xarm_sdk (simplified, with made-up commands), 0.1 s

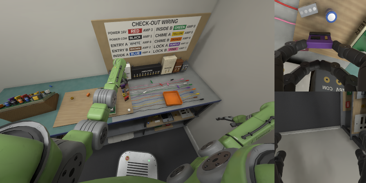R 319 -543 125, 0 0 -100, 98 20 0, 126, tips 18 -74 147, 18 74 147, -18 74 147, -18 -74 147. L 700 207 72, 14 10 -99, -56 83 0, 37, tips 18 25 146, 18 -28 146, -18 -5 140, -18 5 140. Base. Camera 110 5 719, 61 6 -79, 9 -100 0
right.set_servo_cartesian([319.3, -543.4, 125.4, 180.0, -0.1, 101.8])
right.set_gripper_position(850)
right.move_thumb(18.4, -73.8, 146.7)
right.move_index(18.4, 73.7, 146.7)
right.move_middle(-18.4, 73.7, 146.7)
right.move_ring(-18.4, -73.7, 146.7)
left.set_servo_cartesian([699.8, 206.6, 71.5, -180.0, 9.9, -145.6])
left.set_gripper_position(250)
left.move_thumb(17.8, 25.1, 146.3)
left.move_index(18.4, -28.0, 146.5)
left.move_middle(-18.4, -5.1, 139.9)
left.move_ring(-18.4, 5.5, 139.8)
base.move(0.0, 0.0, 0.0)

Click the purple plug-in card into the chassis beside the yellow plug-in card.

right.set_servo_cartesian([318.8, -543.0, 125.8, 179.9, -0.1, 101.8])
right.move_middle(-18.4, 73.6, 146.7)
left.set_servo_cartesian([684.2, 239.2, 97.9, -180.1, 9.9, -150.1])
left.set_gripper_position(152)
left.move_thumb(18.0, -4.4, 134.3)
left.move_index(18.4, 15.0, 126.5)
left.move_middle(-18.4, 10.5, 132.0)
left.move_ring(-18.4, -10.2, 131.9)
base.move(-0.1, 0.2, 0.0)
